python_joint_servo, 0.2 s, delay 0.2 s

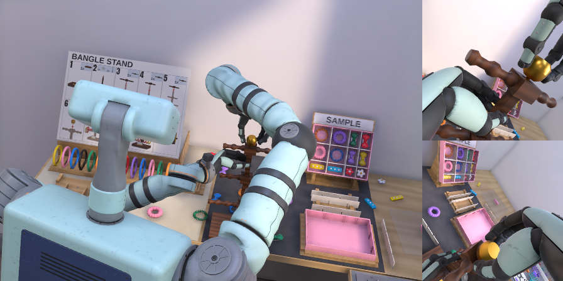R joints 126 38 -92 73 131 -129 156, 608 -96 1065, -1 0 -100, 58 -82 0, 30, tips 12 18 105, 18 61 105, 3 60 105. L joints 56 14 -38 102 4 -60 147, 605 -94 991, 44 -89 -11, -90 -44 -1, 7, tips 12 -29 104, 17 -48 105, 3 -48 105. Torso joints 171. Base. Camera -542 -430 1801, 79 31 -53, 41 -91 9
right.servo_j([2.204, 0.663, -1.600, 1.270, 2.285, -2.254, 2.723])
right.gripper.move(0.030)
right.move_thumb(0.012, 0.018, 0.105)
right.move_index(0.018, 0.061, 0.105)
right.move_middle(0.003, 0.060, 0.105)
left.servo_j([0.973, 0.239, -0.666, 1.773, 0.075, -1.041, 2.568])
left.gripper.move(0.007)
left.move_thumb(0.012, -0.029, 0.104)
left.move_index(0.017, -0.048, 0.105)
left.move_middle(0.003, -0.048, 0.105)
torso.move(0.171)
base.move(0.000, 0.000, 0.000)

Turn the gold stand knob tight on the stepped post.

right.servo_j([1.880, 0.908, -1.133, 1.601, 1.811, -1.851, 1.720])
right.gripper.move(0.031)
right.move_thumb(0.013, 0.018, 0.105)
right.move_middle(0.003, 0.061, 0.105)
left.servo_j([0.972, 0.241, -0.667, 1.772, 0.072, -1.038, 2.567])
left.gripper.move(0.000)
left.move_thumb(0.016, -0.065, 0.082)
left.move_index(0.016, -0.022, 0.090)
left.move_middle(0.004, -0.034, 0.096)
